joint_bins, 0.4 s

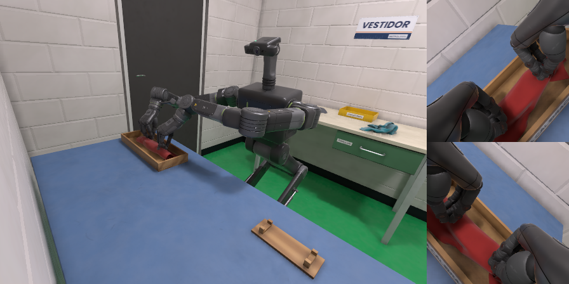R joints 62 61 -35 103 73 -74 14, 549 -312 851, -3 10 -99, 95 32 0, 0, tips 14 45 123, 22 49 125, 5 48 125, -12 47 122, -28 49 109. L joints 103 -6 -90 77 59 -72 75, 541 -191 852, -3 -10 -99, -96 26 0, 0, tips 15 -40 125, 21 -51 125, 4 -50 125, -12 -51 122, -28 -90 109. Torso joints 164. Base. Camera 980 582 1266, -63 -66 -41, -74 67 7

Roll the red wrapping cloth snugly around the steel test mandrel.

128 128 128 128 128 128 128 0 128 128 128 128 128 128 128 128 128 128 128 128 128 128 128 128 127 128 126 128 128 127 1 128 126 127 128 129 128 128 128 127 128 128 128 128 128 128 128 128 128 128
